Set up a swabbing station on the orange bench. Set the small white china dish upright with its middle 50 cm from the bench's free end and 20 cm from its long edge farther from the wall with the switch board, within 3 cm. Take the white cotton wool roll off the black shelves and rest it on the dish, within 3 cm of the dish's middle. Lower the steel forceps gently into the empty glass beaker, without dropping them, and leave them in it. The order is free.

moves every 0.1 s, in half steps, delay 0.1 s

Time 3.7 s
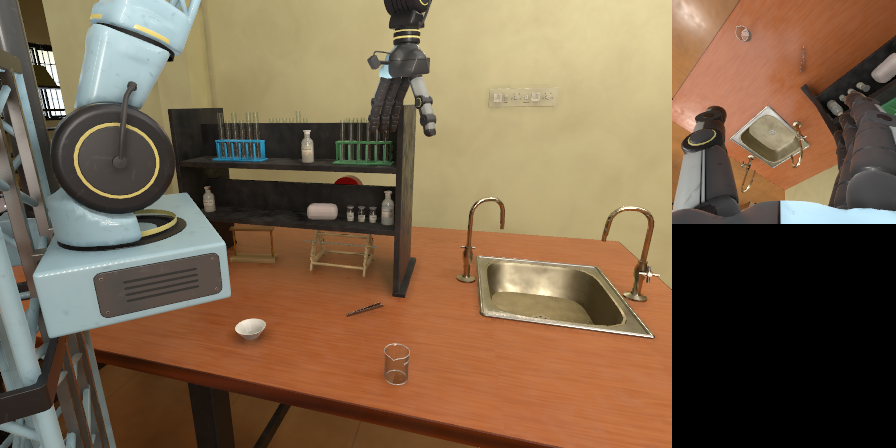C517 R540510492500600500454500589152t500408676i530590678m500590678r470590678e466399414

hold
R492508499500498500500t500503500i500497500m500497500r500497500
R478522498500494500500t500507500i500493500m500493500r500493500
R458540496500490500500t500510500i500490500m500490500r500490500
R442558495500486500500t500511500i500489500m500489500r500489500
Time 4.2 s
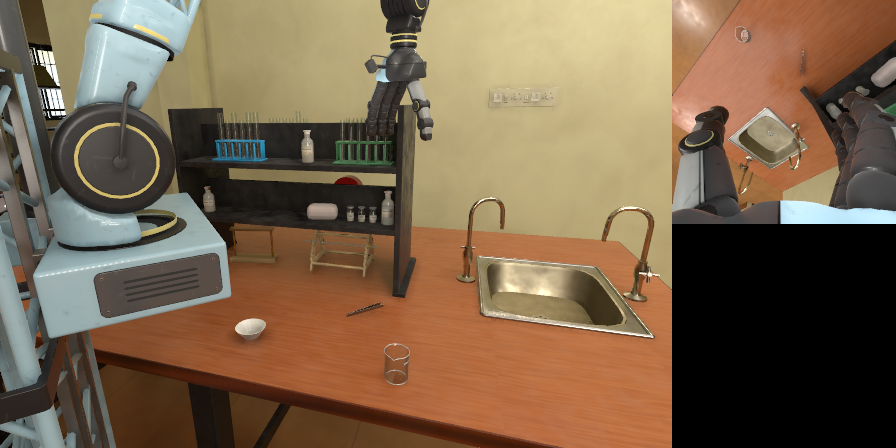C517 R537513492500600500451500587149t500412677i530585679m500585679r470585679e466398413

R430570493500482500500t500509499i500490499m500490499r500490499
R423578489500480500500t500508499i500490499m500490499r500490499
R419580489500480500500t500506500i500490500m500490500r500490500
R418580491500480500500t500506500i500489500m500489500r500489500
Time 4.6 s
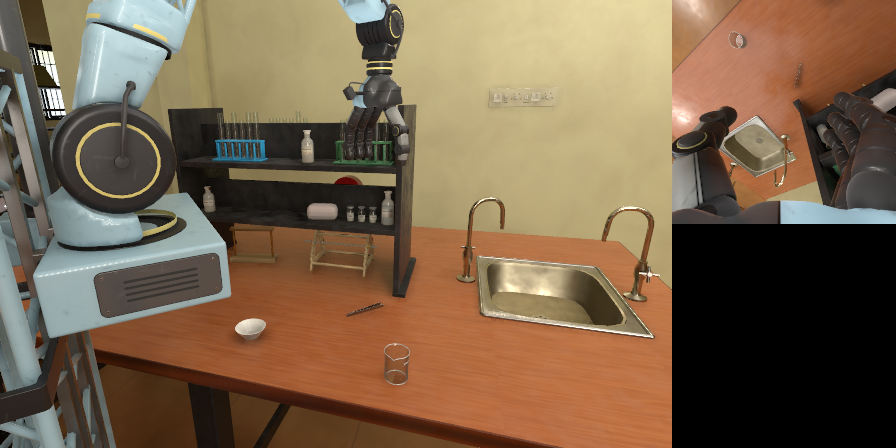C517 R520530490500600500439500579122t500424676i530570678m500570678r470570678e462397413

R420580493500480500500t500507500i500494500m500494500r500494500
R420582491502480500500t500508500i500495500m500495500r500495500
R418582491502480500500t500509499i500496500m500496500r500496500
R418580491500480500500t500499500i500498500m500498500r500498500
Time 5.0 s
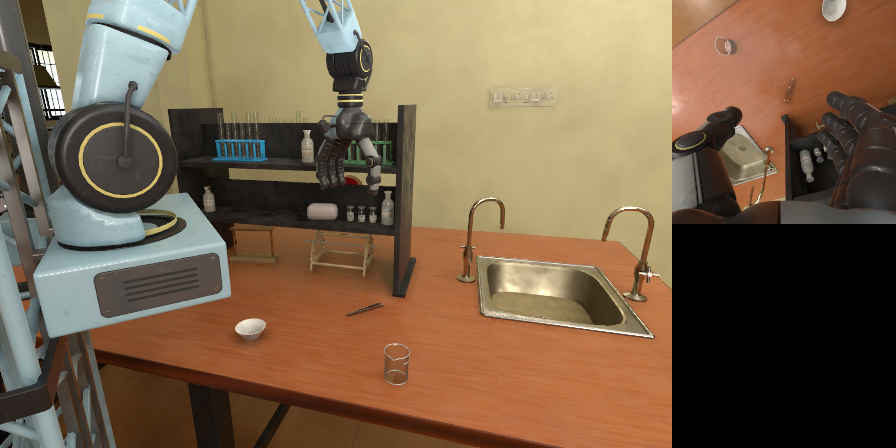C517 R504548488500600500428500570107t500432676i530563678m500563678r470563678e462398416

R418580491500480500500t500506500i500494500m500494500r500494500
R418582493500480502500t500499500i500499500m500499500r500499500
R418580491500480502500t500504500
R418582491502480500500t500505500i500499500m500499500r500499500
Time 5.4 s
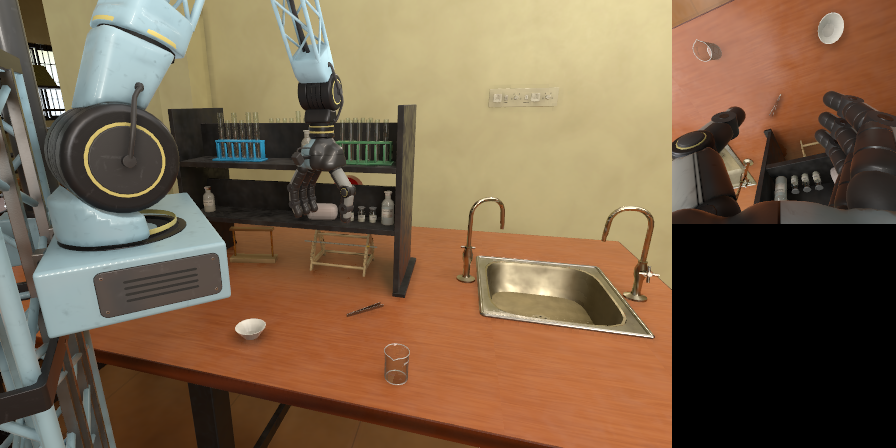C517 R489562486500600499420500560102t500434676i530559678m500559678r470559678e463400421

R418582491502480500500t500503500i500501500m500501500r500501500
R418580491500480500500
R420580493500480500500
R420580491502480500500
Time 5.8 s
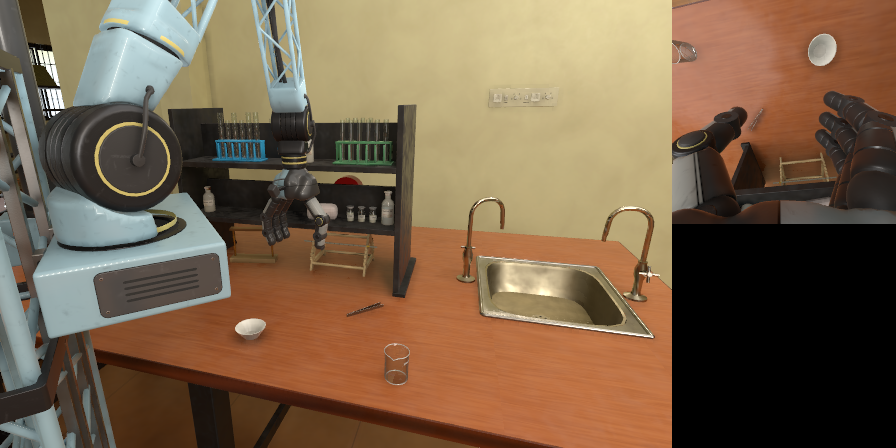C517 R470582484500600499411500546100t500437676i530560678m500560678r470560678e462407438

R423578489502482500500
R428572492500484500500
R430568493500486500500
R432566493500488500500
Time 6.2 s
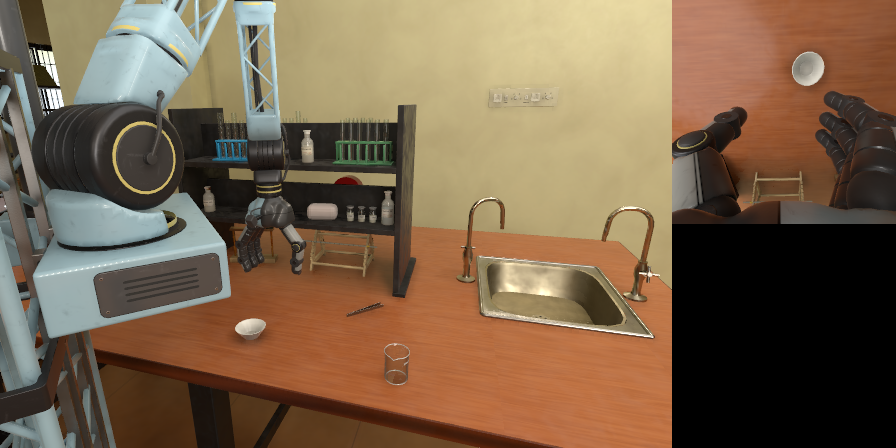C517 R455597483500600500407500536100t500437676i530560678m500560678r470560678e455415455

R432566491500490500500
R434564492500492500500
R436562492502494500500
R448550494
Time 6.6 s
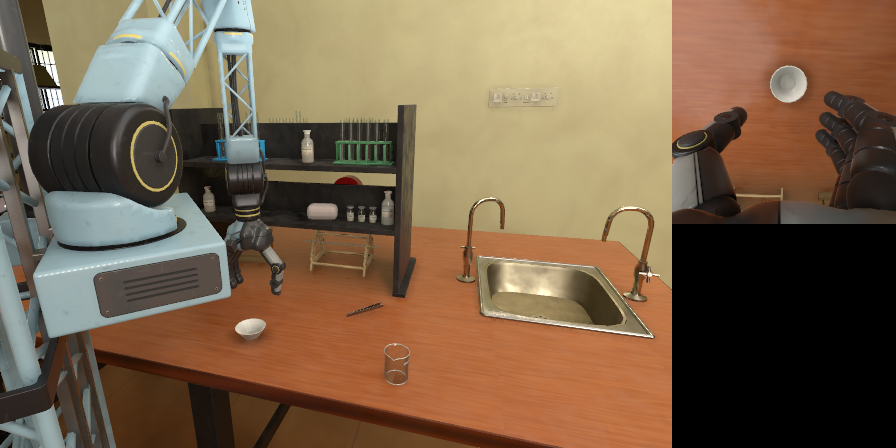C517 R441611481500600500405500530100t500437676i530560678m500560678r470560678e440426472

R464534495
R482518497
hold
hold
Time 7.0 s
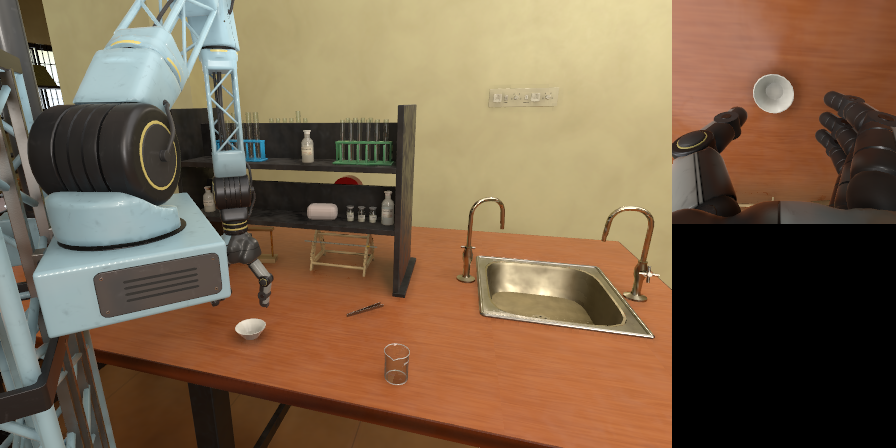C517 R437616480500600500404500530100t500437676i530560678m500560678r470560678e433431477

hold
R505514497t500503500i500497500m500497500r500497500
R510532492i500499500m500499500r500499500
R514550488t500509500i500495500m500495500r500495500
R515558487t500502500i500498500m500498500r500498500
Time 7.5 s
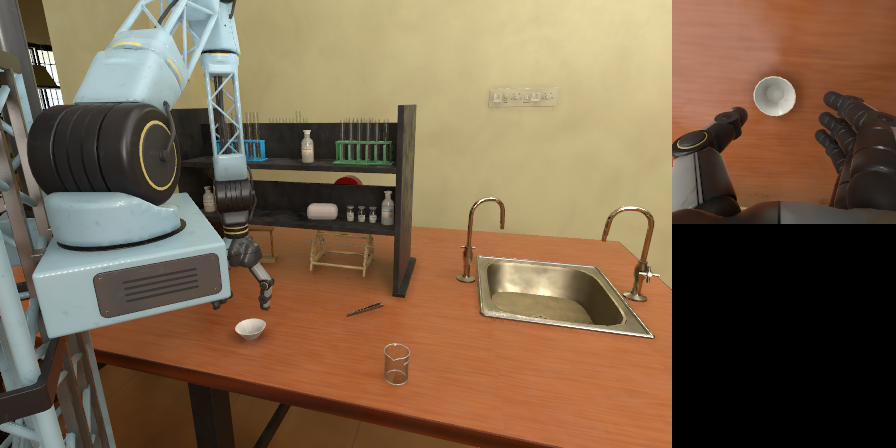C517 R437619479500600500404500530097t500438676i530559678m500559678r470559678e433434479

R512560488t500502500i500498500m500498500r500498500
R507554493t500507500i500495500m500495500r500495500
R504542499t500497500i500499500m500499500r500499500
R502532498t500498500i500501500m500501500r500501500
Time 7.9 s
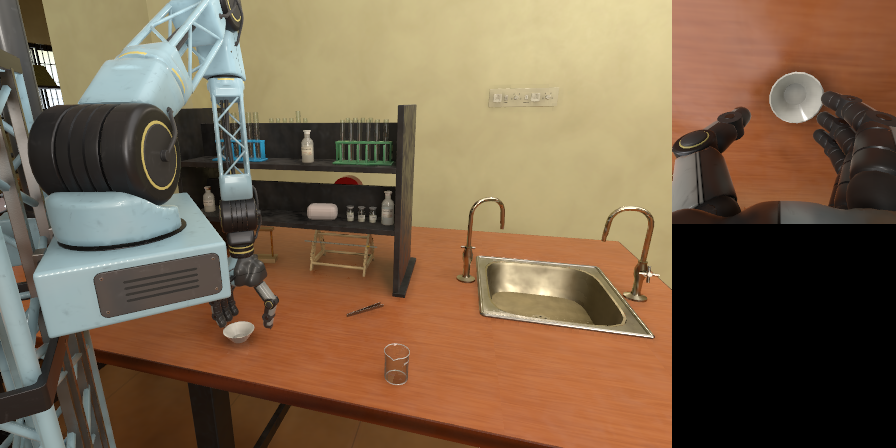C517 R440632477500600500405500530088t500444676i530555678m500555678r470555678e432448490

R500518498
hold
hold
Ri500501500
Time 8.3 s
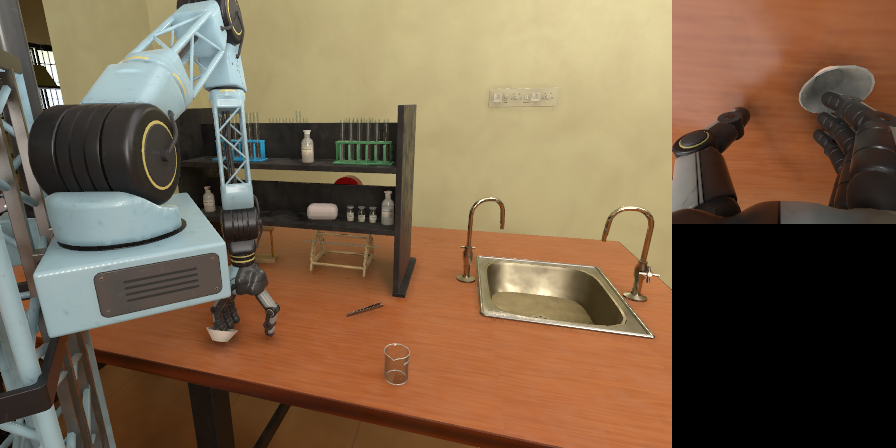C517 R440635477500600500404500530092t500441676i530556678m500557678r470557678e432451491

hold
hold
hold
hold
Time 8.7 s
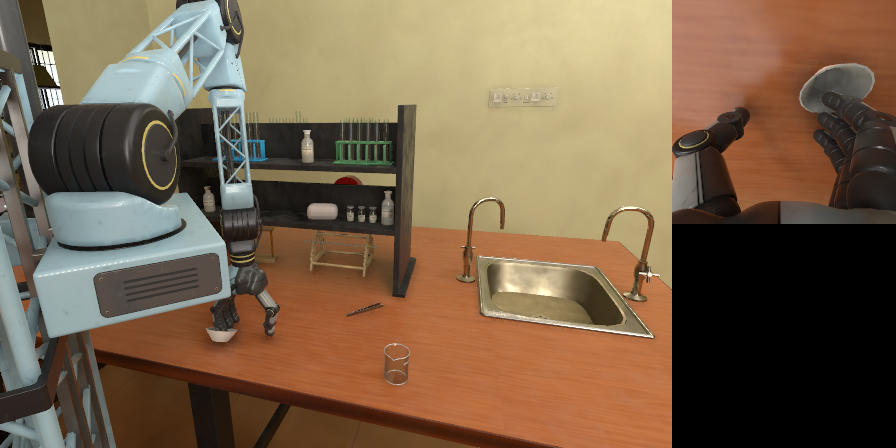C517 R440635477500600500404500530093t500441676i530557678m500557678r470557678e432451491

hold
R500494500t500498499i500502500m500503500r500502500
R500486500t500496499i500504500m500505500r500504500
R500482500t500497500m500504500
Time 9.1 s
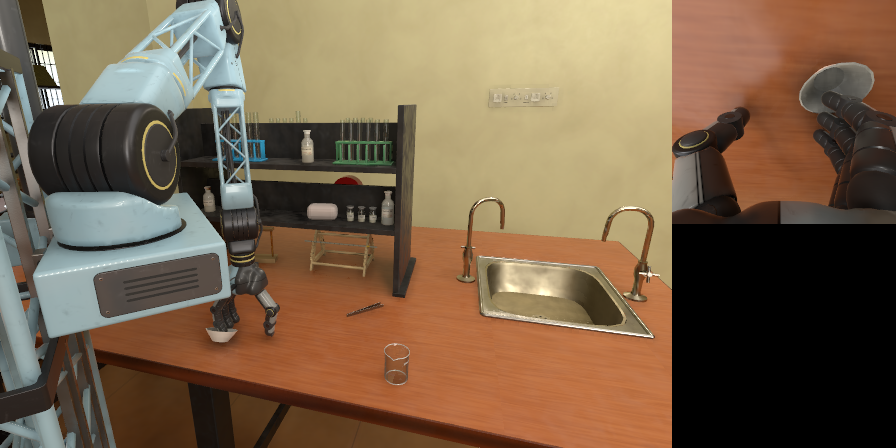C517 R440634477500600500404500530095t500440676i530558678m500558678r470558678e432450490

R500482498i500503500m500502500
R500474498i500501500
R496464497
R474462487
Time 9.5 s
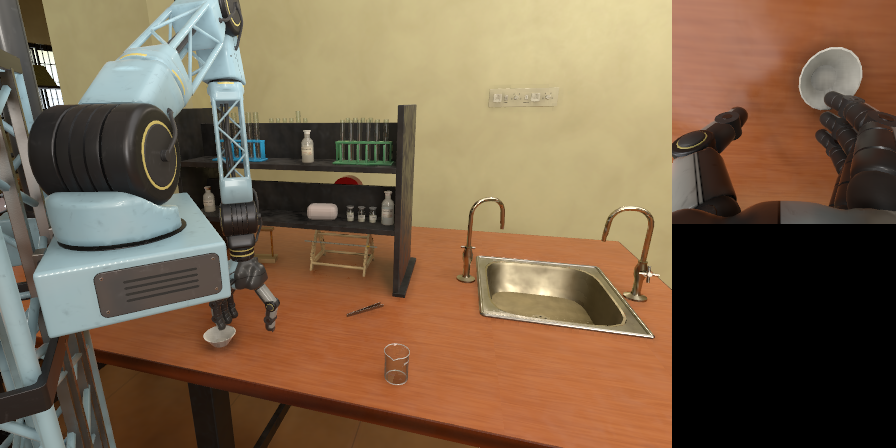C517 R440629477500600500404500530100t500438676i530561678m500561678r470560678e432444487

R452468475
R434480463
R432492463
R445500469
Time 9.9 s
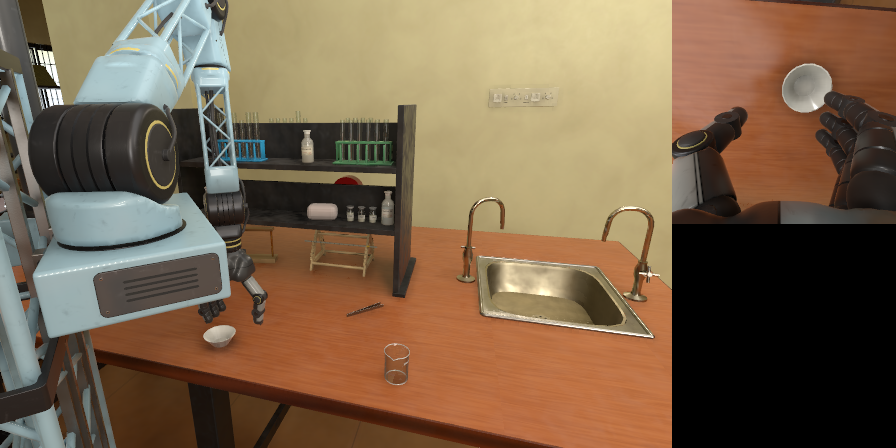C517 R430624472500600501404500530100t500437676i530561678m500561678r470560678e419440484

R463502479
R481500490
hold
hold
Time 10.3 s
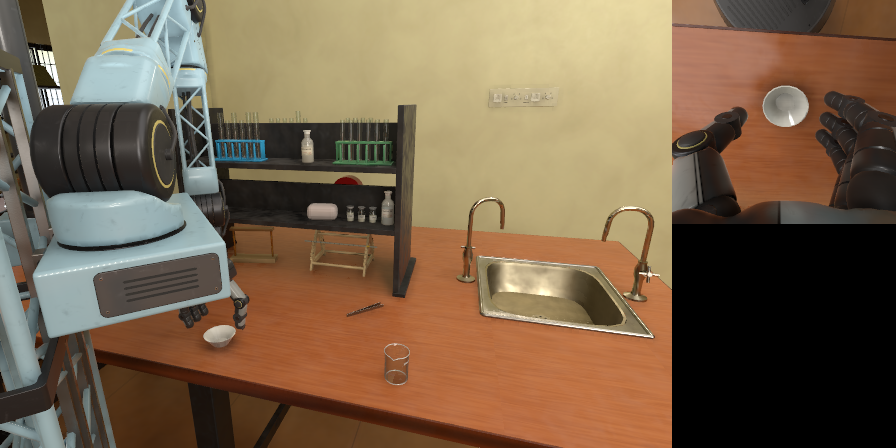C517 R423624468500600500405500530100t500437676i530561678m500561678r470560678e413440484

hold
R495512503t500503500i500496500m500496500r500497500
R491526504t500504500i500498500m500498500r500498500
R491538504t500501500m500499500
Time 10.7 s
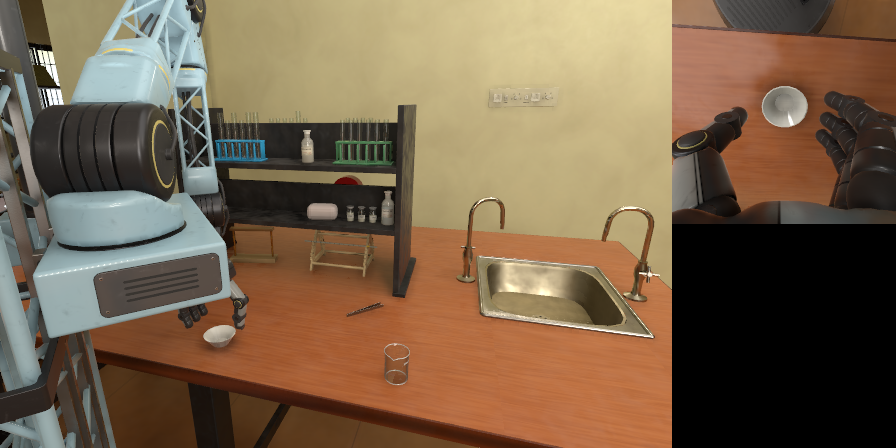C517 R422625468500600500404500530098t500438676i530559678m500559678r470559678e412443486

R495540505t500501500i500499500m500499500r500499500
R498534502t500506500i500496500m500496500r500496500
R500526500t500499500i500498500m500499500r500498500
R500516500t500501500m500499500
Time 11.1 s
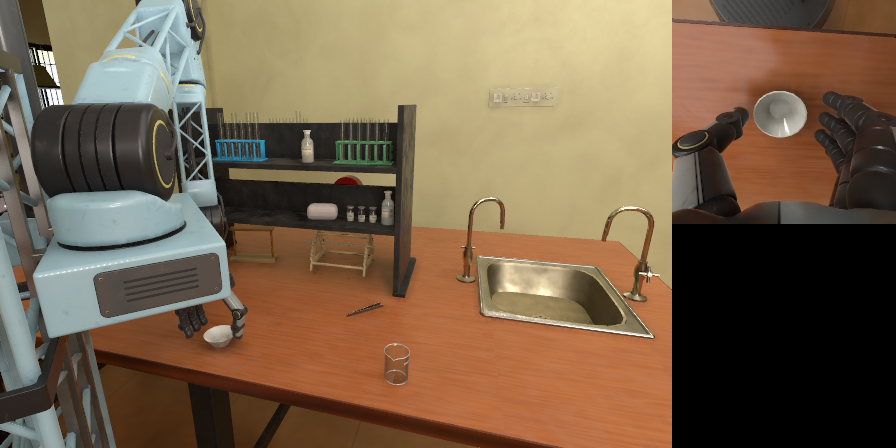C517 R421633469500600500404500530092t500442676i530557678m500557678r470557678e410451490

Rt500499500i500501500
hold
hold
hold
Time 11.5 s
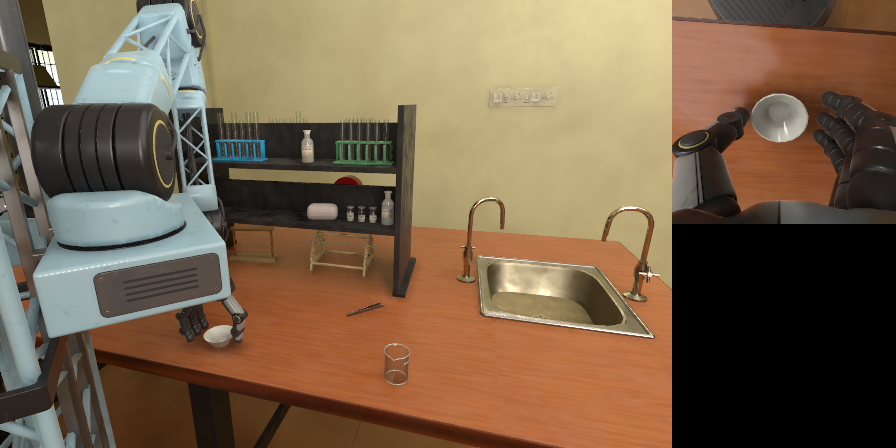C517 R421634469500600500404500530092t500441676i530557678m500557678r470556678e410452491

Rt500501500i500498500m500498500r500498500
Rt500505500i500495500m500495500r500495500
hold
Ri500495500m500495500r500495500
Rt500504500i500495500m500495500r500495500
Rt500504500i500495500m500495500r500495500
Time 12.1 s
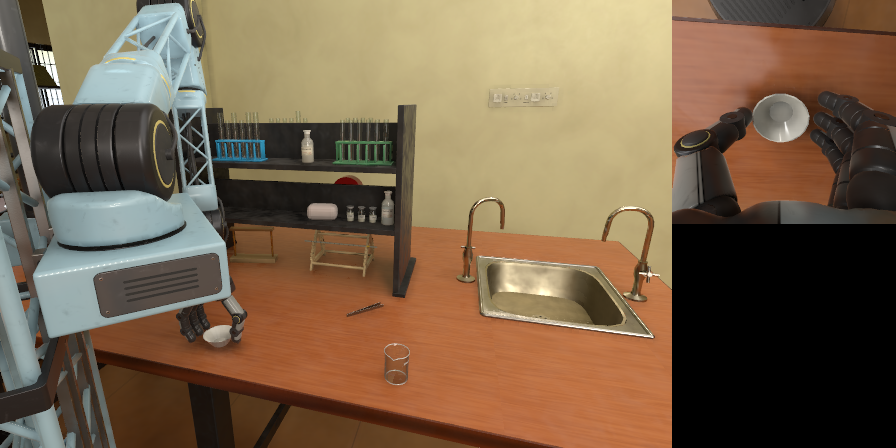C517 R421634469500600500404500530082t500445676i530551678m500551678r470551678e410452491

Rt500504500i500495500m500495500r500495500
Rt500504500i500495500m500495500r500495500
Rt500505500i500495500m500495500r500495500
Rt500505500i500495500m500495500r500495500
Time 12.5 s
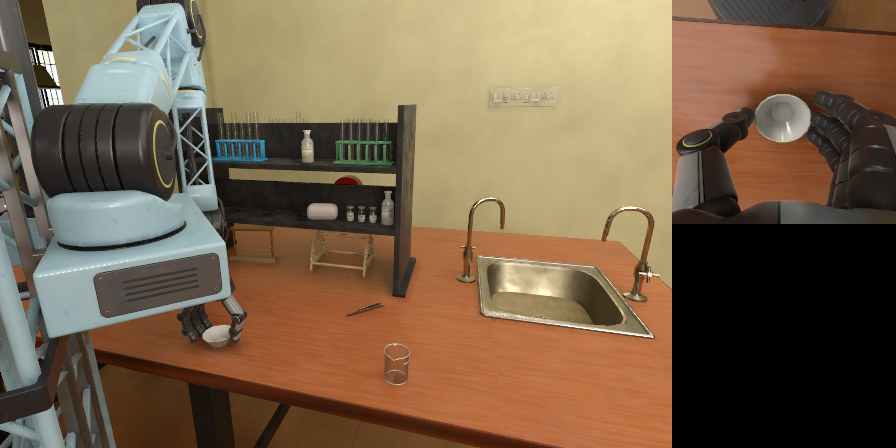C517 R421634469500600500404500530073t500449676i530545678m500545678r470545678e410452491

Rt500505500i500495500m500495500r500495500
Rt500499500i500495500m500499500r500495500
Ri500495500m500501500r500495500
Ri500495500r500495500
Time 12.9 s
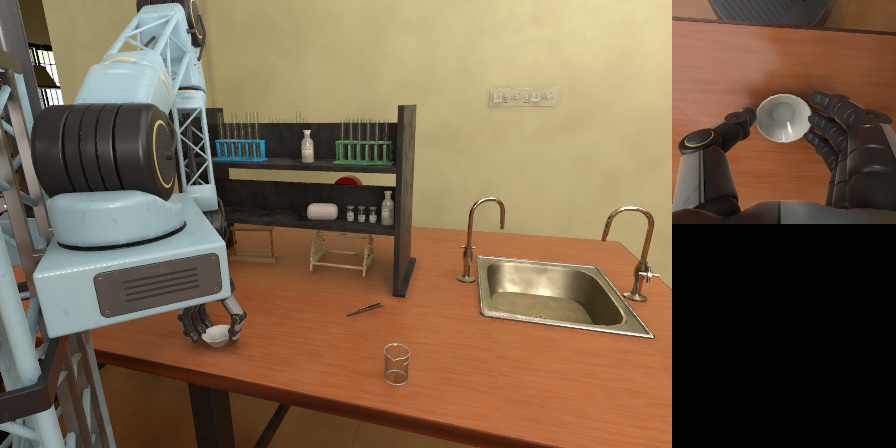C517 R421634469500600500404500530070t500450676i530541678m500544678r470540678e410452491

Ri500495500r500495500
Ri500495500r500495500
Ri500495500r500495500
Ri500495500r500501500
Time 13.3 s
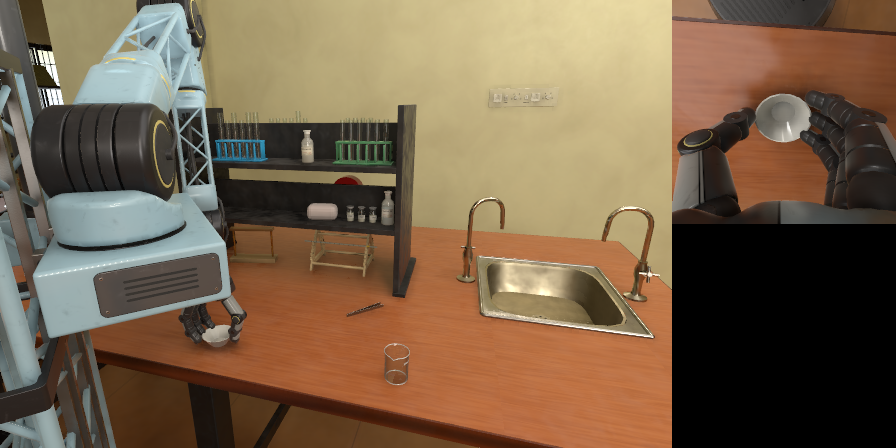C517 R421634469500600500404500530072t500449676i530534678m500545678r470535678e410452491

Ri500495500r500501500
Ri500499500r500499500
Rt500504499m500498499r500496499
Rt500508499i500498499m500496500r500495499
R502496500t500509499i500496499r500495499
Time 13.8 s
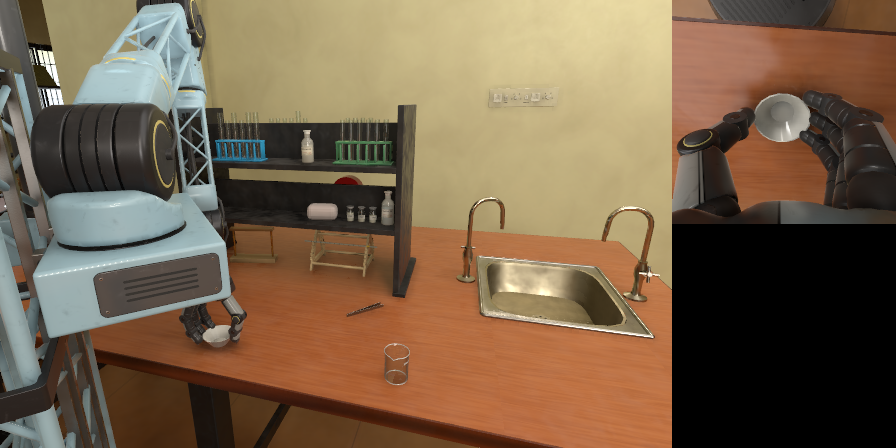C517 R421634469500600500404500530071t500450676i530533678m500544678r470534678e410452491

R506482503m500497500
R511464506t500508499i500494499m500496500r500494499
R532448512
R557444513
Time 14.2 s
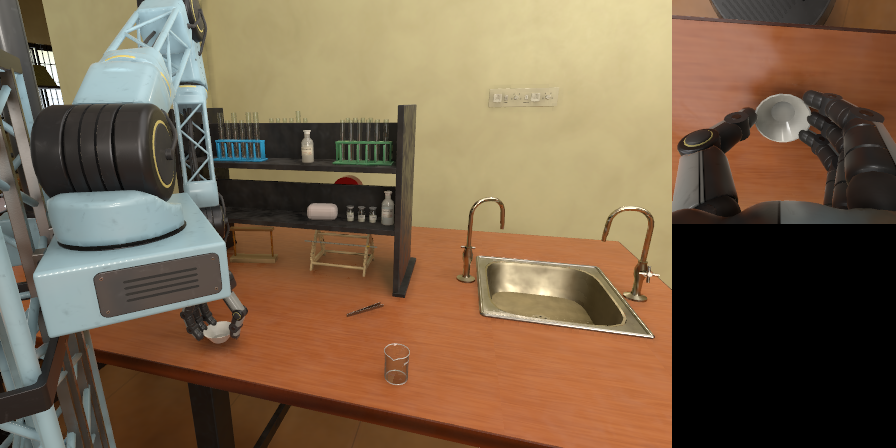C517 R422631470500600500404500530068t500451676i530533678m500543678r470534678e412448489

R586458508
R603480503
R612492501
R614494501
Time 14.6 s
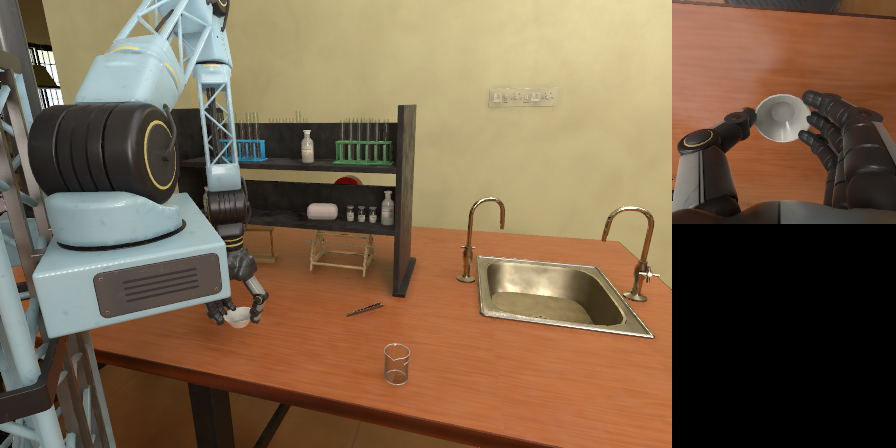C517 R441622472500600500404500529067t500451676i530531678m500542678r470534678e436438482

R612494499
R610496501
R604496501
R598496500
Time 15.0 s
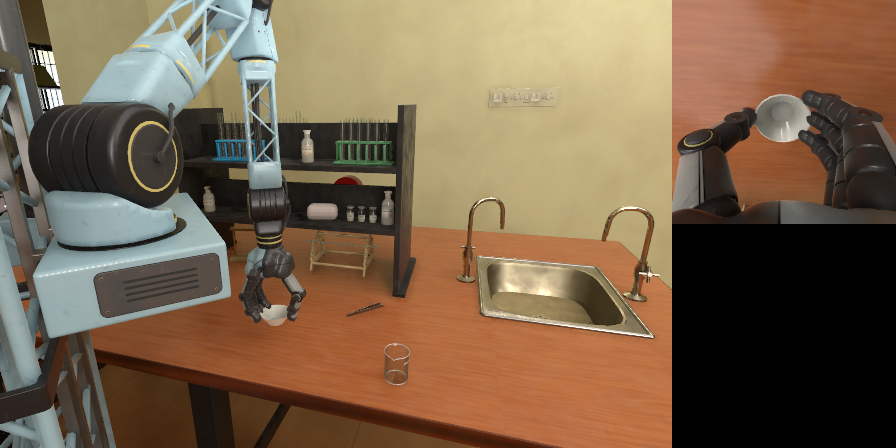C517 R464621472500600500404499529067t500451676i530531678m500542678r470534678e460436475

R594496498
R592496497
R592496497
R591496495
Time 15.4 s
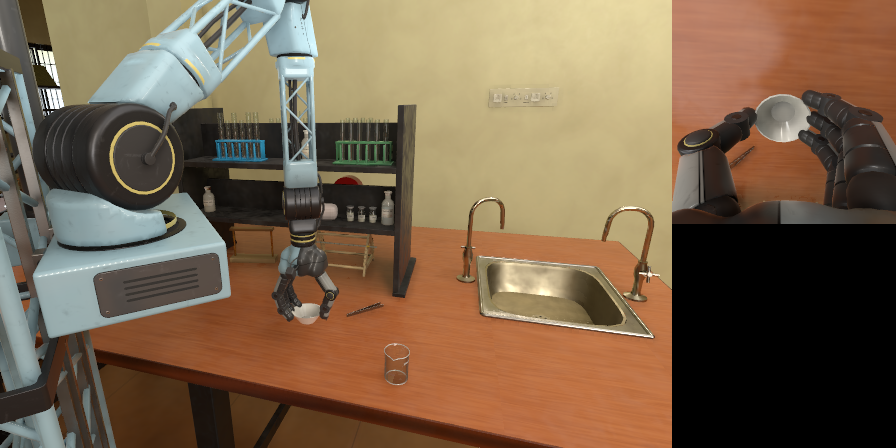C517 R483621472500600500404500529067t500451676i530531678m500542678r470534678e480436465

R591496493
R596498490e580506434
R602498487e576508433
R609498484
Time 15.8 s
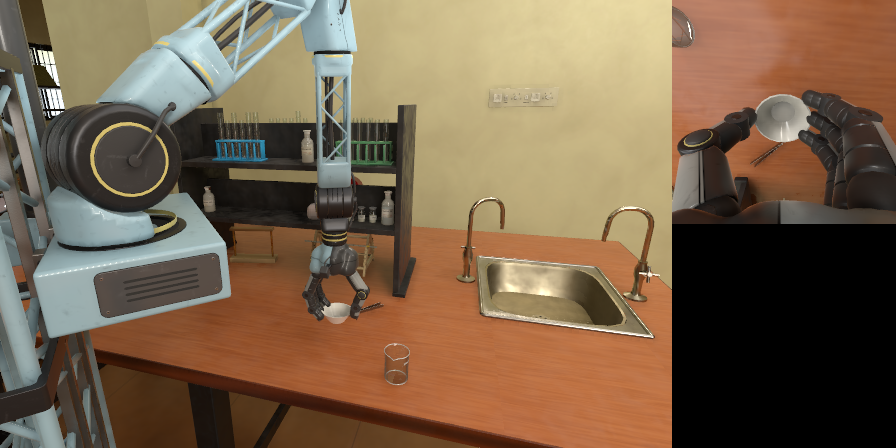C517 R503620470500600500404500529067t500451676i530531678m500542678r470534678e497437451

R614496479
R613498475
R611498474
R609500472
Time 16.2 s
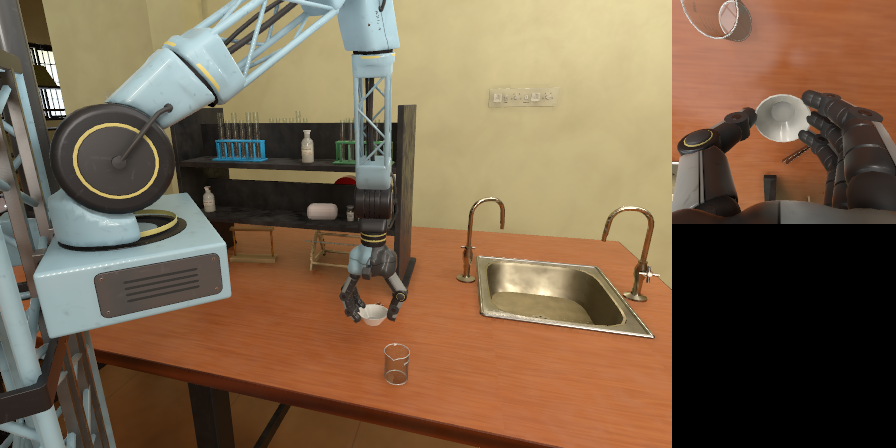C517 R526620466499600500404499529067t500451676i530531678m500542678r470534678e514440433

R608500468500500498500
R607500463
R605500461
R606500459
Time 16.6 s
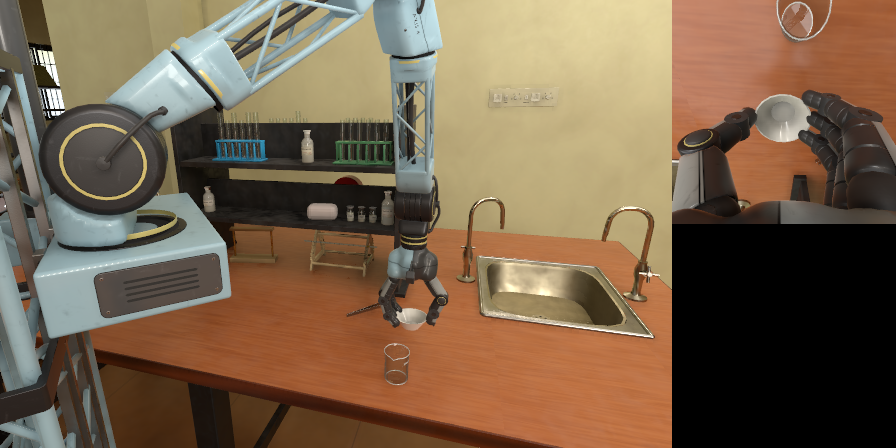C517 R548620460500600500404500529067t500451676i530531678m500542678r470534678e525446417

R606500455e539530434
R603502452
R602502454
R603502452
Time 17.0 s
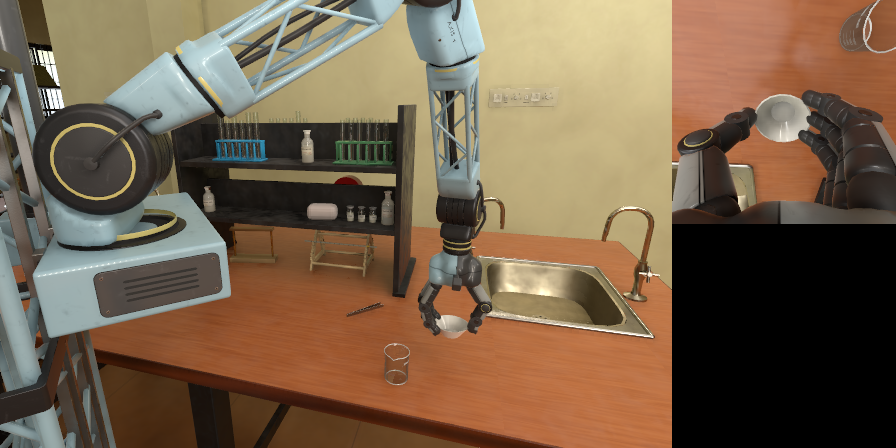C517 R570620451500600500404500529067t500451676i530531678m500542678r470534678e533452403

R605502453
R600504454
R598508456
R585520461
